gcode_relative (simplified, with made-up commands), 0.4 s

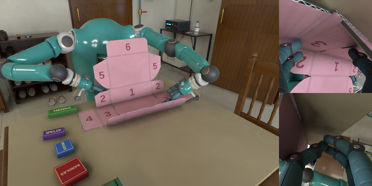R 421 -125 50, -1 81 -59, -92 -24 -31, 0, tips 0 -4 144, 12 4 146, -12 4 146. L 573 151 34, -61 -43 -66, 63 -77 -8, 86, tips 0 52 146, 12 -51 147, -12 -51 147. Base. Camera 1234 -332 475, -80 39 -46, 44 90 0

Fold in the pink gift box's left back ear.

T1 G91 G1 X20.4 Y-46.3 Z-3.1 A-0.1 B-3.0 C5.2 S0.0
T2 G91 G1 X0.0 Y0.0 Z0.0 A0.0 B0.0 C0.0 S90.8
T2 M100 (thumb) 0.0 1.0 -1.0
